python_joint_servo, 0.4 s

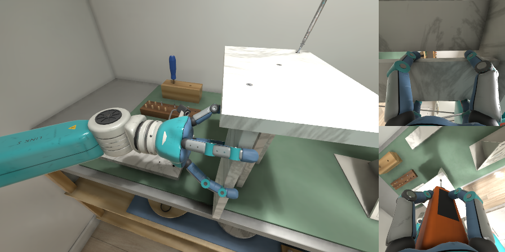R joints 102 38 -73 72 -74 98 42, 512 -109 462, 1 3 -100, -97 -25 -2, 38, tips 0 -28 121, 26 0 122, 0 23 122, -26 0 122. L joints 12 30 -46 105 -60 35 -47, 317 -8 205, 7 -100 1, 69 6 72, 117, tips 0 62 124, 59 0 124, 0 -68 123, -66 0 124. Torso joints 621. Base. Head 16 41. Camera 155 24 383, 72 20 -66, 27 -96 0
right.servo_j([1.788, 0.669, -1.269, 1.256, -1.298, 1.714, 0.739])
right.gripper.move(0.038)
right.move_thumb(0.000, -0.028, 0.121)
right.move_index(0.026, 0.000, 0.122)
right.move_middle(0.000, 0.023, 0.122)
right.move_ring(-0.026, 0.000, 0.122)
left.servo_j([0.206, 0.522, -0.806, 1.824, -1.041, 0.617, -0.825])
left.gripper.move(0.117)
left.move_thumb(0.000, 0.062, 0.124)
left.move_index(0.059, 0.000, 0.124)
left.move_middle(0.000, -0.068, 0.123)
left.move_ring(-0.066, 0.000, 0.124)
torso.move(0.621)
base.move(0.000, 0.000, 0.000)
head.move(0.275, 0.721)

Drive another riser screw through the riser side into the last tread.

right.servo_j([1.758, 0.665, -1.285, 1.268, -1.310, 1.697, 0.741])
right.gripper.move(0.023)
right.move_thumb(0.000, 0.008, 0.097)
right.move_index(-0.022, 0.000, 0.079)
right.move_middle(0.000, -0.022, 0.078)
right.move_ring(0.022, 0.001, 0.079)
left.servo_j([0.222, 0.529, -0.817, 1.828, -1.050, 0.613, -0.805])
left.gripper.move(0.102)
left.move_thumb(0.000, 0.010, 0.116)
left.move_index(-0.013, 0.006, 0.096)
left.move_middle(0.005, -0.012, 0.121)
left.move_ring(0.000, 0.012, 0.114)
torso.move(0.620)
head.move(0.273, 0.721)
